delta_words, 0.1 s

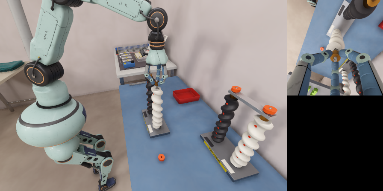R 40 289 543, -3 100 -2, 97 4 22, 19, tips 0 -16 147, 16 9 146, -16 9 147. Base. Camera 619, -4 56 83, 100 7 0

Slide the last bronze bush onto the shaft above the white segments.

R down 14 close 15t500507497i493496497m507494496 B500500500
